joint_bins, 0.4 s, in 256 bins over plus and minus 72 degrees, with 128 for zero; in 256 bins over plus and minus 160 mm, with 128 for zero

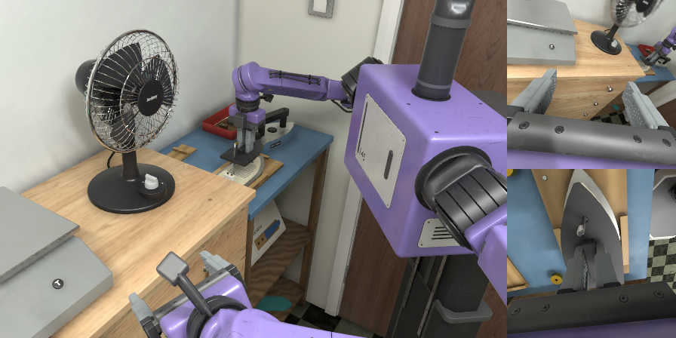R joints 139 125 42 127 -68 -128 6, 318 -459 101, 0 0 -100, -77 63 0, 16. L joints 136 88 46 103 -6 -67 138, 512 300 321, 35 -87 -36, -87 -44 22, 94. Torso joints 814. Base. Camera 495 757 775, -14 -84 -52, -99 13 5

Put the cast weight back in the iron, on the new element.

132 134 118 124 113 135 119 0 128 128 128 128 128 128 128 255 128 128 128 128
